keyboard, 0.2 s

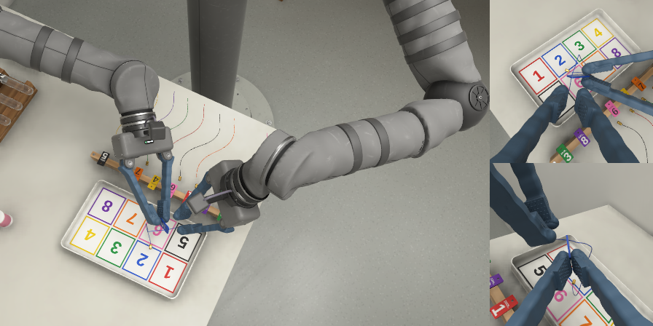R -88 772 151, 21 38 -90, -80 -45 -38, 0. L -36 749 141, -56 81 -18, -31 -1 95, 10. Camera 1669, 9 94 32, 100 -9 0

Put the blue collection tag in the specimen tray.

R> a1 r1 i1 q1 x1 L> d2 f3 w1 k1 e1 j2
